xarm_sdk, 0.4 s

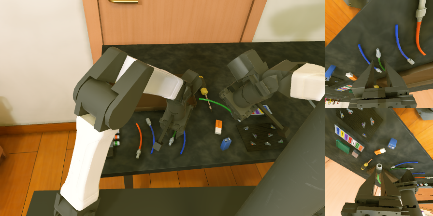R 344 -151 158, 53 8 -85, -56 78 -28, 13. L 363 41 40, 30 -14 -95, 42 91 0, 29. Camera -144 144 701, 69 -8 -72, -5 -100 6
right.set_servo_cartesian([344.0, -150.8, 157.8, -161.6, 27.0, -135.4])
right.set_gripper_position(147)
left.set_servo_cartesian([362.9, 40.7, 40.2, -180.0, 19.0, 155.4])
left.set_gripper_position(329)

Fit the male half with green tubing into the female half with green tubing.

right.set_servo_cartesian([343.9, -150.8, 157.7, -161.6, 27.0, -135.5])
right.set_gripper_position(92)
left.set_servo_cartesian([362.0, 40.7, 18.2, -180.0, 19.0, 155.4])
